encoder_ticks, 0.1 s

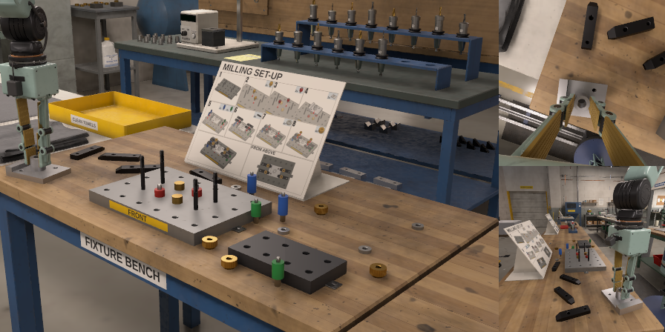R joints -33 49 92 0 39 20, 742 463 901, 0 -1 -100, 23 -97 1, 37. Torso joints 159. Camera -124 -1056 1436, 70 63 -32, 67 -74 1
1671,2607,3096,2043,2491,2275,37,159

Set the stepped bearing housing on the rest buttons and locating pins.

1671,2604,3096,2043,2493,2275,1,159
